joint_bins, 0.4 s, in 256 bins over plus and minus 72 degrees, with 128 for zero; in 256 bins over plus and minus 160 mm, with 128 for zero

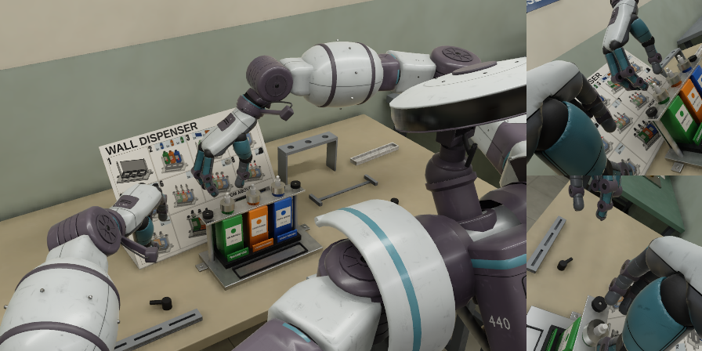R joints 131 21 -85 105 98 -59 0, 611 205 1009, 0 0 -100, 8 100 0, 40, tips 21 27 153, 33 88 155, 9 87 154. L joints 133 114 -92 135 119 -33 -30, 510 392 1012, 40 -30 -87, -69 53 -50, 27, tips 22 -25 153, 22 -91 155, 8 -54 92. Torso joints 318. Base. Camera -383 575 1671, 77 -36 -52, -43 -90 -2

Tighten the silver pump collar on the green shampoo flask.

122 126 129 123 137 126 103 79 128 128 128 128 127 128 128 128 128 128 128 128 128 128 128 128 56 128 128 128 128 128 128 128 128 128 127 128 128 128
